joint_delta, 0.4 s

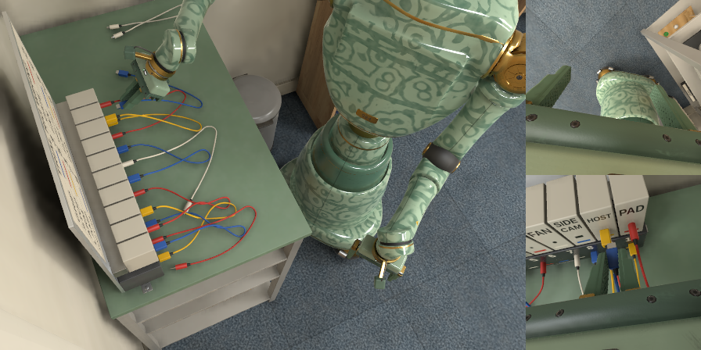R joints -7 63 8 116 50 -86 84, 451 -538 1000, 57 -43 -70, -58 -81 1, 15. L joints 17 -4 -4 90 42 -128 49, 431 198 789, 0 0 -100, 0 -100 0, 110. Torso joints 384. Base. Camera 934 40 2041, -42 -16 -89, -50 87 8

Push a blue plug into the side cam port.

R661445353454467459513485 L500500501500501500500500 B500500500
